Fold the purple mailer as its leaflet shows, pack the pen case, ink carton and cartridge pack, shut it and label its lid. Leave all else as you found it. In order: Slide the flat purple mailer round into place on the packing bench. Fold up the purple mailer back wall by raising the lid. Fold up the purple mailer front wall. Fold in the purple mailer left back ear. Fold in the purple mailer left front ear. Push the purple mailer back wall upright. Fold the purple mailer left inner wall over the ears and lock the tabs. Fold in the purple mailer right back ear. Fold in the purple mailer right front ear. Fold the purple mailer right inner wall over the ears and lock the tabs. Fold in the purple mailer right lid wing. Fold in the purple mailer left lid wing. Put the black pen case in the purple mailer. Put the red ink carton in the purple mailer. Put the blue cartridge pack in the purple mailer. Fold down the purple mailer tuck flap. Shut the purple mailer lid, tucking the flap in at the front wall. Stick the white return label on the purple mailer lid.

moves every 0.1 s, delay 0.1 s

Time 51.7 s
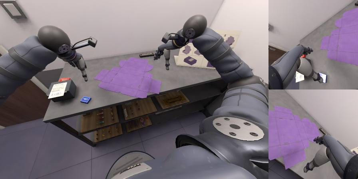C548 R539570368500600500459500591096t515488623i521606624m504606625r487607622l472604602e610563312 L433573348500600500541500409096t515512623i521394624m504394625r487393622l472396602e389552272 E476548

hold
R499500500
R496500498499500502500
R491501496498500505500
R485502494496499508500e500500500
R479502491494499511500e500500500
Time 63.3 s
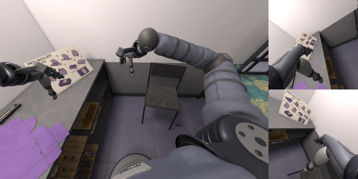C548 R489572358492599511442486580096t515488623i521606624m504606625r487607622l472604602e585551332 L411572323497599513521514403096t515512623i521394624m504394625r487393622l472396602e366557237 E476548

R498500499500499500500 L499500498 B500500492
L499500499 B504500498
B516500500
B531500500
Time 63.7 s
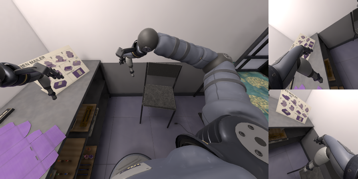C548 R489572358492599511442486580096t515488623i521606624m504606625r487607622l472604602e585551333 L411572323497599514521514403096t515512623i521394624m504394625r487393622l472396602e366557237 E476548

B544500499
B553500499
B557500499
B556500499
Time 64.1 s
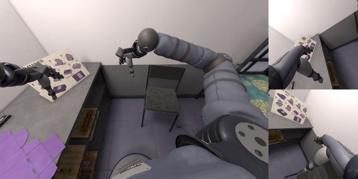C548 R489573358492599511442486580096t515488623i521606624m504606625r487607622l472604602e585551332 L411572323497599514521514403096t515512623i521394624m504394625r487393622l472396602e366557236 E476548

B551500499
R501498498 B541500499
B527500500
B512500500
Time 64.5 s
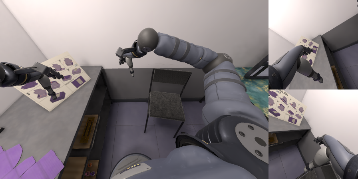C548 R489573357492599511442487580096t515488623i521606624m504606625r487607622l472604602e586551331 L411573323497599513521513403096t515512623i521394624m504394625r487393622l472396602e367557236 E476548

B502500504
B499500511
B499500521
L497501501 B500500530
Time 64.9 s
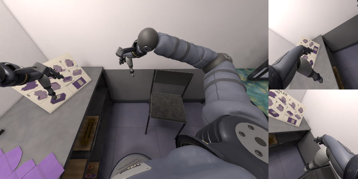C548 R489572358492599511442486580096t515488623i521606624m504606625r487607622l472604602e585551333 L411572323497599514521514403096t515512623i521394624m504394625r487393622l472396602e366557237 E476548

R497502502 B500500538
B500500545
R499499498 B500500552
B500500558
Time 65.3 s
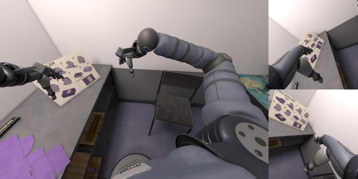C548 R489573357492599511442486580096t515488623i521606624m504606625r487607622l472604602e585551332 L411573323497599513521514403096t515512623i521394624m504394625r487393622l472396602e367557236 E476548

L500500499 B500500564
B500500569
B500500574
L499499499 B500500577
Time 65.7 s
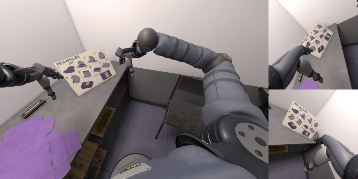C548 R488573358492599511442486580096t515488623i521606624m504606625r487607622l472604602e585551332 L411572322497599513521514403096t515512623i521394624m504394625r487393622l472396602e366557236 E476548

B500500580
R499499499 B500500582
B500500582
B500500582
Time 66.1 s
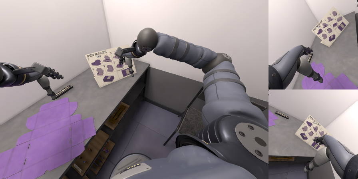C548 R488572358492599511442486580096t515488623i521606624m504606625r487607622l472604602e584551332 L411572322497599513521514403096t515512623i521394624m504394625r487393622l472396602e366557236 E476548

B500500581
B500500579
R501500499 B500500575
B500500571
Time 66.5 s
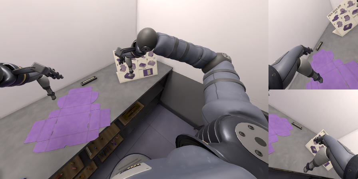C548 R488572358492599511442486580096t515488623i521606624m504606625r487607622l472604602e584551332 L411572322497599513521514403096t515512623i521394624m504394625r487393622l472396602e366557236 E476548

R501500500 B500500567
L501500500 B500500562
B500500555
R501500500 B500500548
